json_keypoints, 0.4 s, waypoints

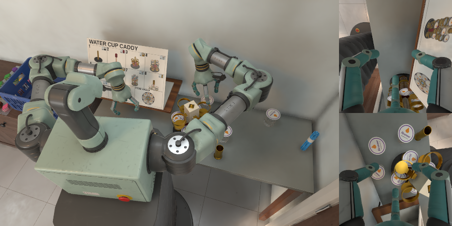R 472 -300 1005, -20 -19 -96, -58 81 -4, 82, tips 0 -49 146, 42 25 146, -42 24 146. L 405 88 967, 0 0 -100, 94 33 0, 82, tips 0 49 146, 42 -24 146, -43 -25 146. Base. Camera -232 -266 1859, 56 13 -82, 12 -99 -7
{"right": {"points": [495.8, -276.4, 1120.2, 501.9, -341.1, 1007.1, 442.6, -258.3, 1002.5], "thumb": [0.0, -49.1, 146.1], "index": [42.4, 24.6, 146.3], "middle": [-42.3, 24.4, 146.3]}, "left": {"points": [404.6, 88.2, 1086.7, 452.7, 105.0, 966.7, 356.9, 71.2, 966.6], "thumb": [0.0, 48.9, 146.4], "index": [42.0, -24.3, 146.1], "middle": [-42.6, -24.6, 146.2]}, "base": [0.0, 0.0, 0.000]}

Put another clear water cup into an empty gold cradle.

{"right": {"points": [527.6, -327.2, 1044.5, 560.0, -366.5, 924.4, 493.1, -289.1, 924.6], "thumb": [0.0, -49.3, 146.1], "index": [42.6, 24.8, 146.3], "middle": [-42.3, 25.0, 146.3]}, "left": {"points": [404.1, 86.4, 1087.1, 452.5, 103.4, 967.2, 356.2, 69.4, 967.0], "thumb": [0.0, 48.5, 146.4], "index": [42.2, -24.4, 146.2], "middle": [-42.9, -24.8, 146.2]}, "base": [-0.2, 0.0, 0.000]}
